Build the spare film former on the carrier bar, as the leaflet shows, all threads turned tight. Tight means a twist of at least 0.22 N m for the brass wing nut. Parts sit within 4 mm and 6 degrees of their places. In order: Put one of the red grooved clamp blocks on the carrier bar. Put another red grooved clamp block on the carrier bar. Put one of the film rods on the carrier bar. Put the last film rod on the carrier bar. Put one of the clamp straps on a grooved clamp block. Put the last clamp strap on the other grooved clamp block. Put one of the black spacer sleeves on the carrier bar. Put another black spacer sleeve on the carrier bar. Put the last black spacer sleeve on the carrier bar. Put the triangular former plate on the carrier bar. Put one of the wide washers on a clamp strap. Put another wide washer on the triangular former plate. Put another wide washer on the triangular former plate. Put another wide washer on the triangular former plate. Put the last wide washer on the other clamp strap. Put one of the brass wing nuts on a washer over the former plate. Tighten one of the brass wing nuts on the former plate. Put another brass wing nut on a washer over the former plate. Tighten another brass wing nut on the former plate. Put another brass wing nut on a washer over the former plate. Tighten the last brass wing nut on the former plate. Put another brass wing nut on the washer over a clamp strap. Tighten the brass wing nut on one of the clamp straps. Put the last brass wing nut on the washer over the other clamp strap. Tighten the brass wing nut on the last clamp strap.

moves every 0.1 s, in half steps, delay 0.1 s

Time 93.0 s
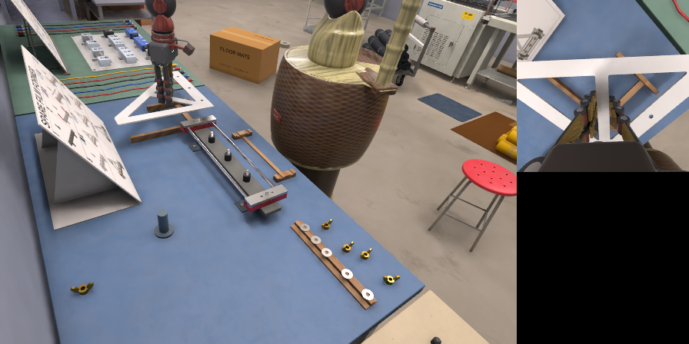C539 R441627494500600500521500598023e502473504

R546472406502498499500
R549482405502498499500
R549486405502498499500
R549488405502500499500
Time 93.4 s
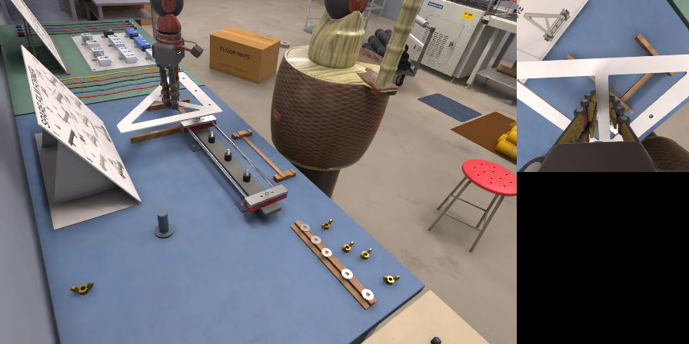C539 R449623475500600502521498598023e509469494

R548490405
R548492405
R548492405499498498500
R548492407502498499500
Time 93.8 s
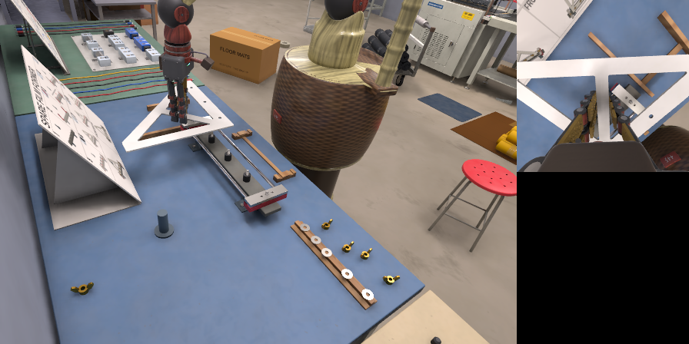C539 R459622456500600503522497598023e515469484

R548492405
R548492405
R548494405499500498500
R546496408501500497500
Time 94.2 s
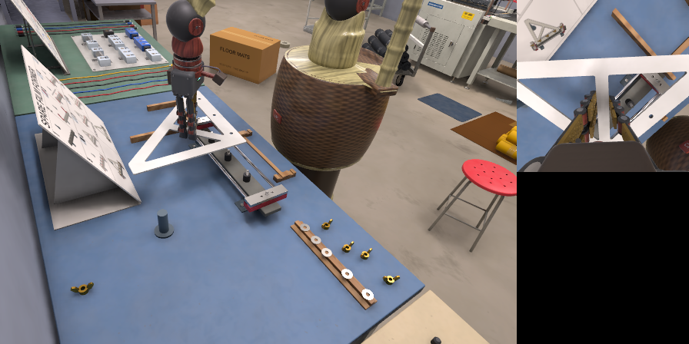C539 R468622436500600505521495598023e519470473

R545502415
R539506423
R532510440
R520512459
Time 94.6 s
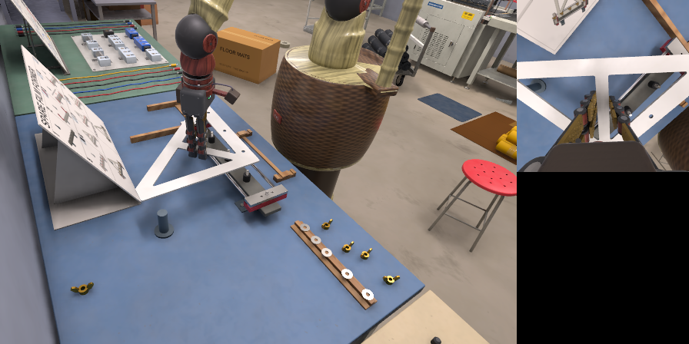C539 R477624418501600506522494597023e523474463

R512512479
R504508492
R502502499
hold
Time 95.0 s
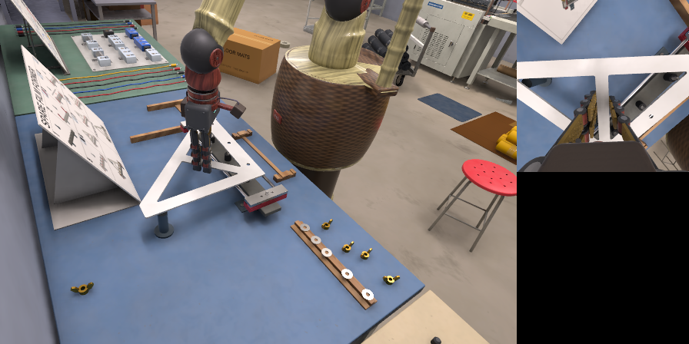C539 R480628412501600505521495598023e523477459

hold
hold
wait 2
R499490504
hold
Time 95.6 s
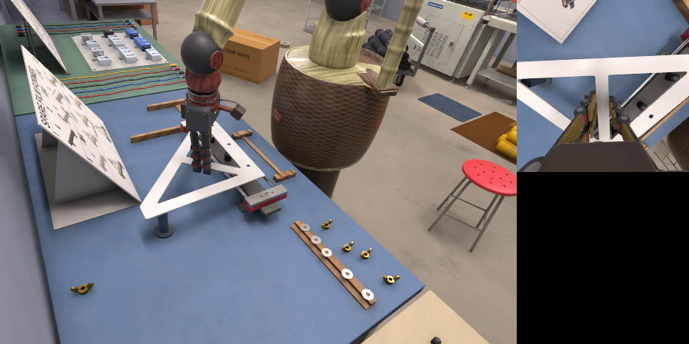C539 R480629412501600505521495598023e523478458

hold
hold
hold
R503494503498500501500
R503498503494500502500
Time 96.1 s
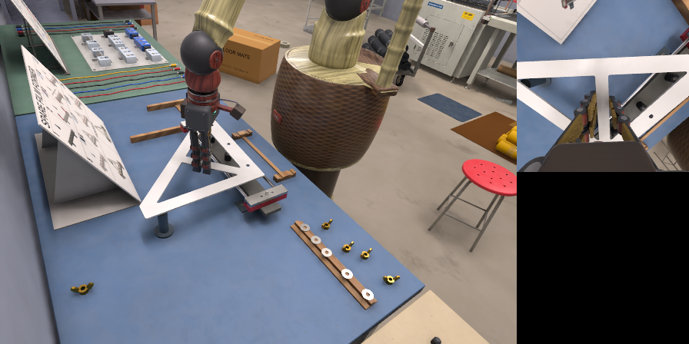C539 R480629412501600505521495598023e523478459

R504502505492500501500
R502500506
R502502506
R501502502
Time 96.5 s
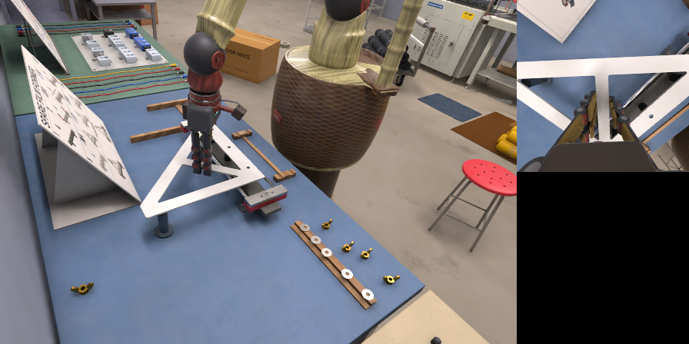C539 R480631413501600500521500598023e523478460

R501502502
R501500502
R501498504
R501498504
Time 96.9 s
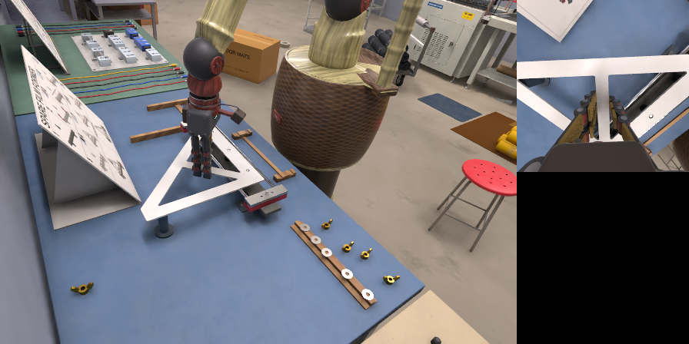C539 R480633413501600501521499598023e522479459

R501500502
R501502502
R501502502
hold
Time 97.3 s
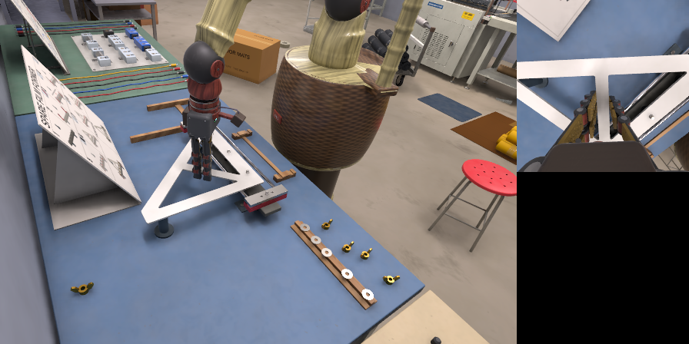C539 R480635413501600501521499598023e521480458

hold
R501490502
hold
hold
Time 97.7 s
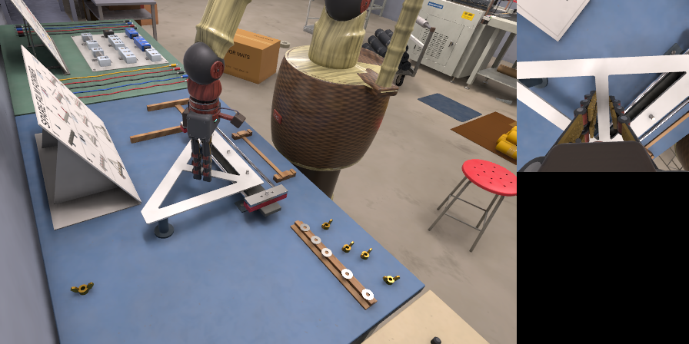C539 R480635413501600501521499598023e521481458

hold
R501496504500500500513
hold
hold
hold
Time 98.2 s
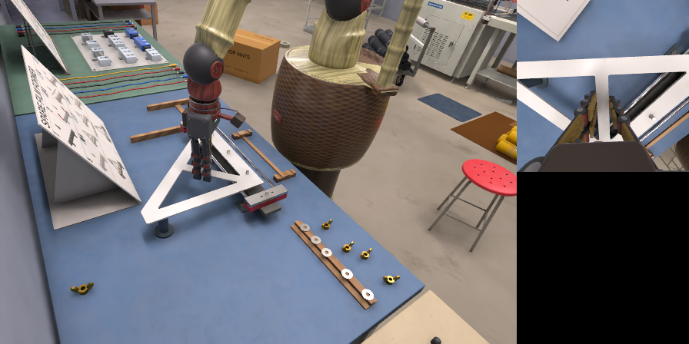C539 R480635412501600501521499598023e521481458

hold
hold
R503492503
R503476503
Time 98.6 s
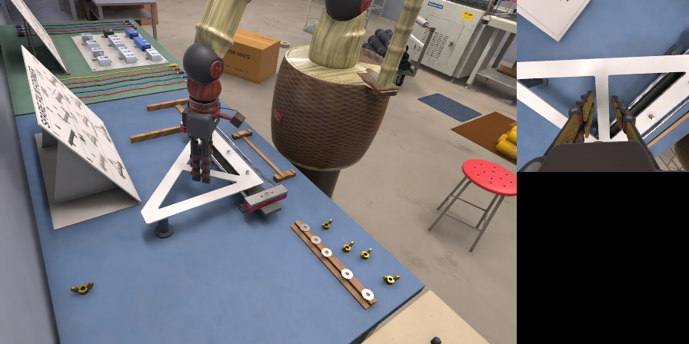C539 R480635413501600501521499598036e521481458

R513458495
R538448474498502501500
R568452451500506500500
R591468432500512500500
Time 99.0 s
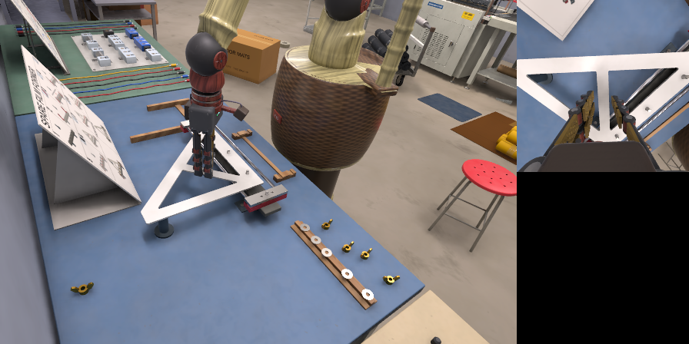C539 R483629411500600500522500598036e525476459

R600484423500518500500
R603494420500524500500
R604496422500528500500
R603496424499530498500
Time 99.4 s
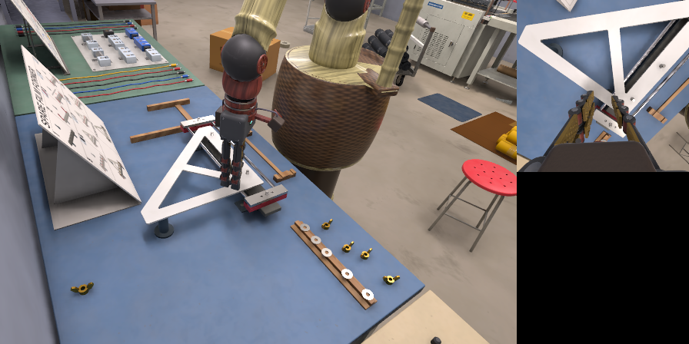C539 R502625395500600501533499594036e536475453

R602496422497530499500
R604496422497530499500
R604498422497528499500
R604498422499528498500
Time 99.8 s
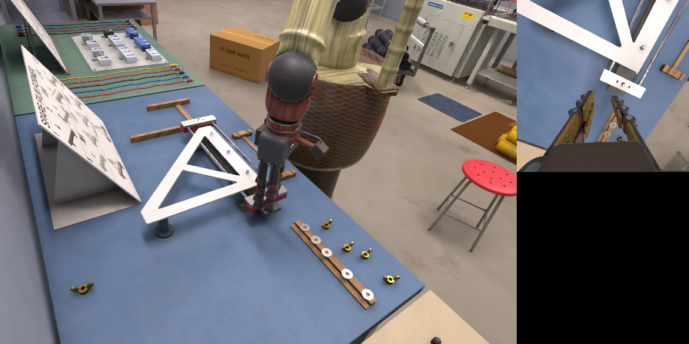C539 R522625379500600501551500586036e547477444

R604498422499530498500
R604496422498530501500
R602498422498530501500
R602500422497528499500
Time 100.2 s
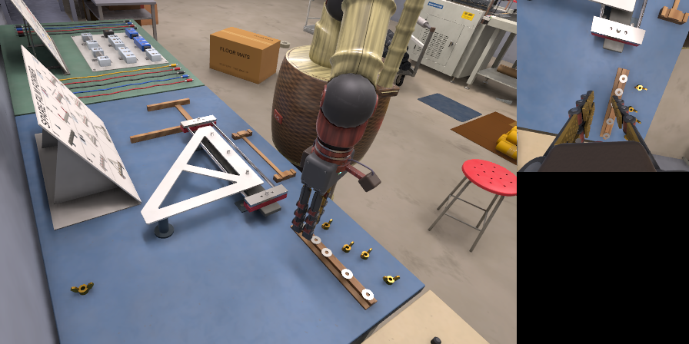C539 R543625362500600501568500574036e558482436

R600510423497526499500
R597522426497524499500
R587540438499520498500
R565554454497512499500
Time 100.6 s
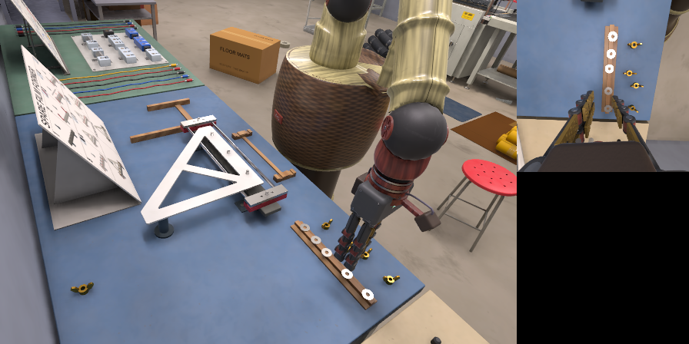C539 R563627346499600501580500560036e568490427

R540558474497506499500
R518546490
R504528499497502499500
R499512503
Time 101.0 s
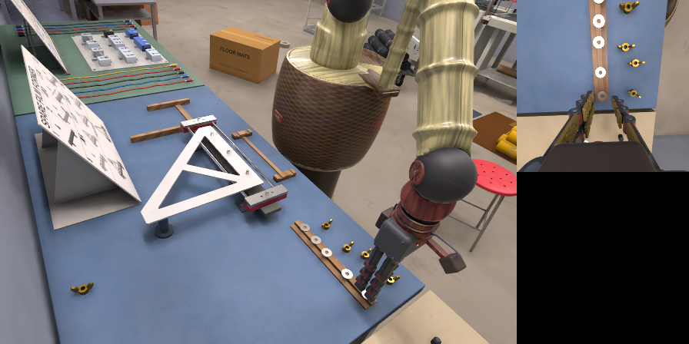C539 R573638339500600501584500555036e573501420

hold
hold
hold
R501508504
R499520504
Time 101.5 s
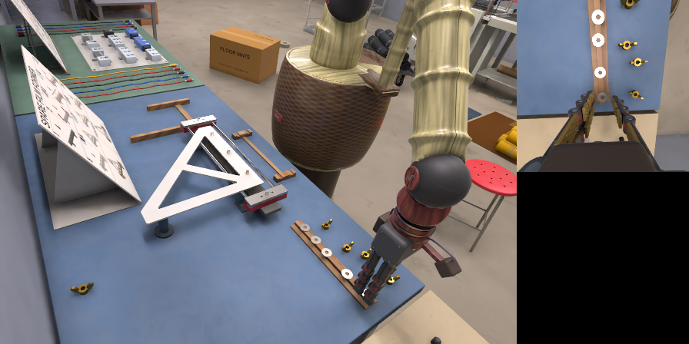C539 R573640339500600500584500554036e573503419

R499526504
R501516502498500501477
R501506502
hold
